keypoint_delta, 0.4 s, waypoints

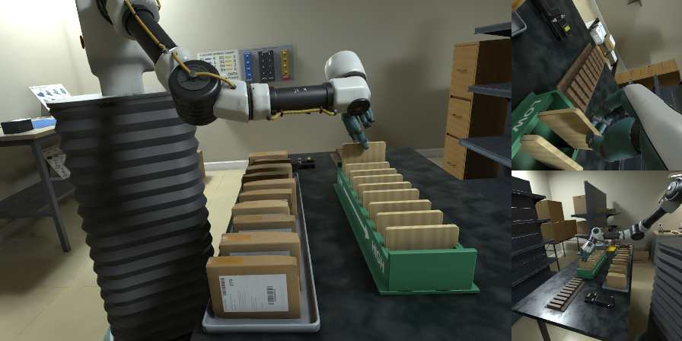R 256 212 803, 41 91 1, 7 -4 100, 3, tips 14 37 124, 23 56 125, 6 56 125, -10 43 56, -22 42 51. Base. Camera 1093, -3 31 95, 100 9 0

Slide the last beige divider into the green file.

R500534500500501504499501495t501513496i499494498m500494497r500499500l501500501 B500500500
